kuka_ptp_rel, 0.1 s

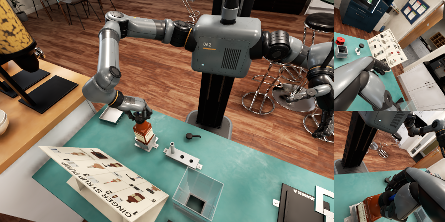R joints 96 81 -91 94 145 -87 -93, 508 -264 964, 0 0 -100, -51 86 0, 33, tips 16 21 123, 26 70 124, 6 71 124, -13 40 63. L joints -12 68 45 137 -115 69 -54, 480 275 1128, 75 -62 -26, -54 -78 32, 96, tips 17 13 122, 29 -106 124, 6 -107 125, -18 -107 121. Torso joints 561. Base. Camera 886 31 1523, -60 -26 -76, -33 94 -6

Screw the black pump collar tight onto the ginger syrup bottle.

R: PTP_REL {A1 0.45, A2 4.21, A3 -0.61, A4 4.86, A5 -1.97, A6 7.24, A7 9.93}
R: GRIP(18.2)
L: PTP_REL {A1 0.04, A2 0.05, A3 0.00, A4 0.07, A5 -0.02, A6 0.06, A7 0.10}
